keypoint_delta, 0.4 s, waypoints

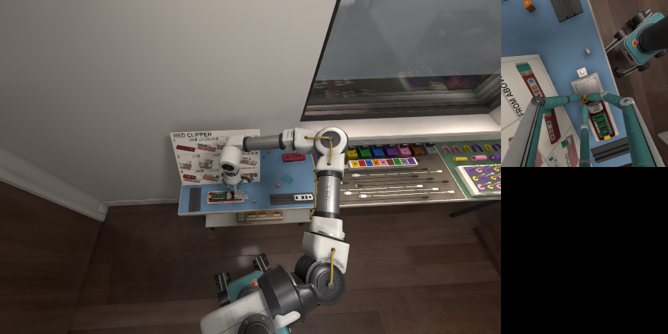R -78 943 402, 0 100 -1, -75 0 -67, 16, tips 0 -14 199, 12 7 200, -12 8 199. Base. Head -22 60. Camera 1006, 0 87 49, 100 0 0

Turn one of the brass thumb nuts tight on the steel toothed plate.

R500499499469500517533500485t500500500i501500500m500500500 B500500500
